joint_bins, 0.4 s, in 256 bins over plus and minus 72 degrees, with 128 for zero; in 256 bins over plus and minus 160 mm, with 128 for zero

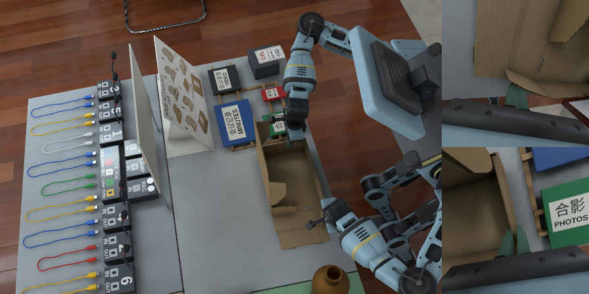R joints 139 42 -115 118 88 -71 76, 478 -183 835, 13 -1 -99, -3 -100 1, 9. L joints 115 51 -92 121 90 -67 68, 432 140 811, -1 -35 -94, -2 -94 35, 0. Torso joints 330. Base. Camera 773 825 2407, -2 -56 -83, -98 18 -10

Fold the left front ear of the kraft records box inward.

128 128 128 128 128 128 128 0 127 114 130 109 134 133 121 0 127 128 128 128
